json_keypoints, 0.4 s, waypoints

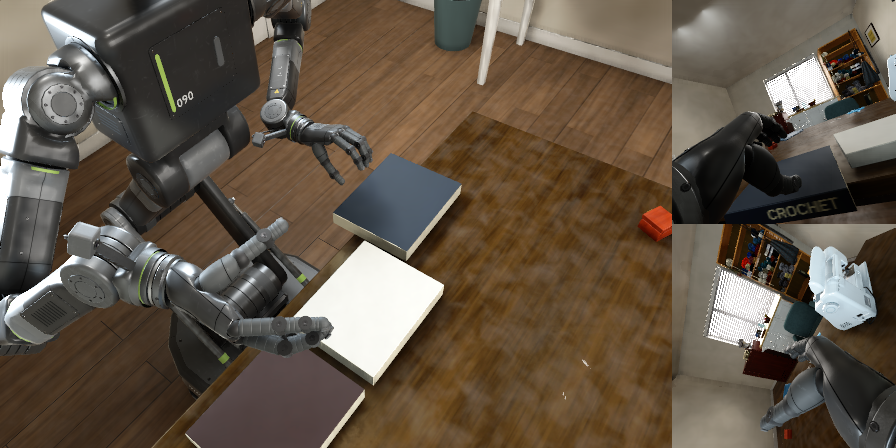R 512 -241 437, 52 84 15, 84 -47 -28, 96, tips 15 -12 123, 21 106 124, 4 106 125, -13 107 122, -28 104 102. L 243 189 104, 80 -12 -59, -61 -19 -77, 62, tips 15 -8 124, 21 -85 125, 4 -86 125, -13 -86 122, -27 -87 110. Camera 758 -452 887, -43 49 -76, 79 62 -5
{"right": {"points": [449.4, -341.9, 419.4, 463.3, -213.8, 453.6, 560.5, -268.3, 421.3], "thumb": [14.9, -12.0, 123.1], "index": [21.1, 105.6, 124.2], "middle": [3.9, 106.3, 125.3], "ring": [-12.5, 106.7, 121.6], "little": [-28.1, 104.4, 102.2]}, "left": {"points": [147.3, 204.3, 175.0, 217.8, 181.4, 72.1, 267.6, 197.3, 135.5], "thumb": [14.7, -8.4, 124.4], "index": [20.8, -85.3, 125.5], "middle": [4.1, -86.0, 125.4], "ring": [-12.5, -86.2, 121.5], "little": [-26.9, -87.0, 109.8]}}

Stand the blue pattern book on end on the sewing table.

{"right": {"points": [449.7, -342.0, 418.7, 463.8, -213.9, 452.9, 560.8, -268.4, 420.3]}, "left": {"points": [91.5, 161.8, 106.1, 192.9, 168.0, 30.2, 217.2, 177.9, 108.0], "thumb": [14.7, -8.2, 124.3], "index": [20.6, -85.1, 125.5], "middle": [4.1, -85.8, 125.3], "ring": [-12.6, -86.1, 121.5], "little": [-27.3, -89.5, 109.0]}}
